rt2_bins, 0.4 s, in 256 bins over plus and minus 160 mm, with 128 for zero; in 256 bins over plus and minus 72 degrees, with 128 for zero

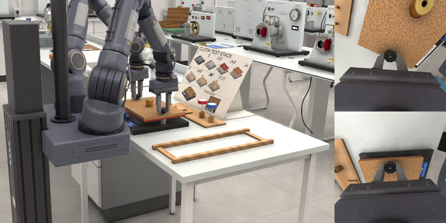R 382 -5 84, 1 1 -100, -100 -3 -1, 31. L 381 238 84, 1 0 -100, -92 -40 0, 31. Base. Camera -478 -1538 593, 48 83 -28, 87 -49 2

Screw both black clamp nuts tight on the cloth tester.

0 128 128 128 128 128 128 213 128 128 128 127 129 119 213 128 128 128
